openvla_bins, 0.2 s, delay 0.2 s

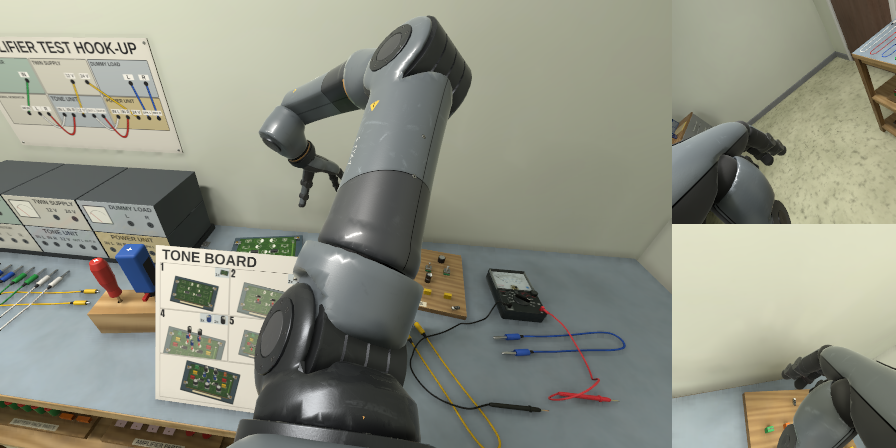R -36 -74 772, 0 81 59, 82 -33 46, 96, tips 17 -13 122, 29 106 123, 6 107 125, -18 107 121. L -531 337 -87, 0 81 58, 99 7 -10, 96, tips 17 13 122, 29 -106 123, 6 -107 125, -18 -107 121. Base. Head -83 35. Camera 607, 0 -81 -58

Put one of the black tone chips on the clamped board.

162 141 137 128 129 127 255 128 128 128 128 128 128 128 128 128 128 128 128 128 128 128 128 128 128 255 128 128 128 128 128 128 128 128 128 128 128 128 128 128 128 128 128
